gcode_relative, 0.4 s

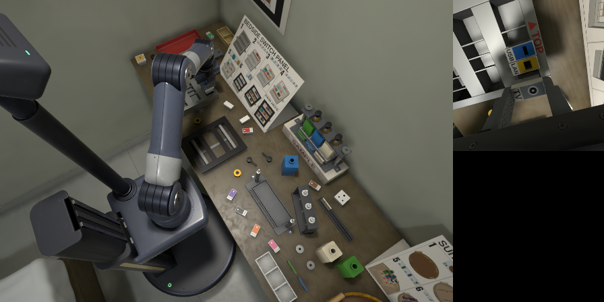R 444 421 102, 0 0 -100, 100 0 0, 44. Base. Camera 138 -310 1122, 19 37 -91, 86 -51 -3

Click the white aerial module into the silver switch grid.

G91 G1 X1.0 Y0.9 Z-7.2 A0.0 B0.0 C0.0 S34.0
